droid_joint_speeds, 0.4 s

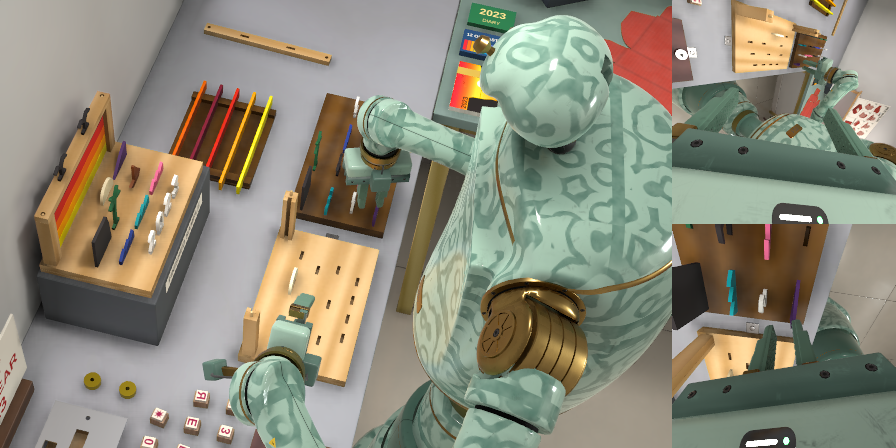R joints -19 7 11 125 59 -131 117, 236 -315 65, 0 0 -100, -96 -28 -1, 22. L joints 32 62 -40 128 125 -75 61, 314 140 298, -9 -77 -64, -7 -63 77, 110. Torso joints 466. Base. Camera 269 944 1628, 1 -61 -80, -99 -13 9

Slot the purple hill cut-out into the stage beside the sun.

[-0.06, -0.14, 0.23, -0.16, -0.24, 0.33, 0.30, 0.80, 0.00, 0.00, 0.00, 0.00, 0.00, 0.00, 0.00, 0.00, 0.000, 0.000, 0.000, 0.000]
